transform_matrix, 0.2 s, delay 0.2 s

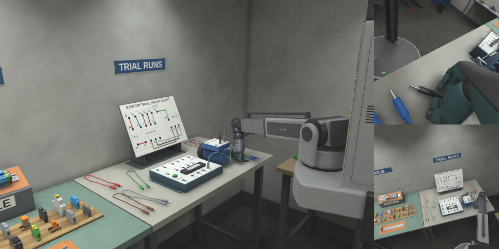R 472 -419 -2, -18 -13 -97, -2 99 -13, 2, tips 17 33 104, 18 63 104, 6 36 87, -9 31 78, -19 32 70. Base. Camera 69 1204 667, 41 -88 -26, -91 -42 -1
matrix: -0.983 -0.020 -0.183 0.472 0.004 0.992 -0.128 -0.419 0.184 -0.127 -0.975 -0.002; gripper: 0.002; thumb: 0.017 0.033 0.104; index: 0.018 0.063 0.104; middle: 0.006 0.036 0.087; ring: -0.009 0.031 0.078; little: -0.019 0.032 0.070
base: 0.000 0.000 0.000

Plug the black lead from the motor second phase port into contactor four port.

matrix: -0.983 -0.020 -0.182 0.472 0.004 0.992 -0.129 -0.419 0.183 -0.127 -0.975 -0.006; gripper: 0.000; thumb: 0.017 0.037 0.105; index: 0.019 0.059 0.104; ring: -0.009 0.031 0.077; little: -0.018 0.032 0.070
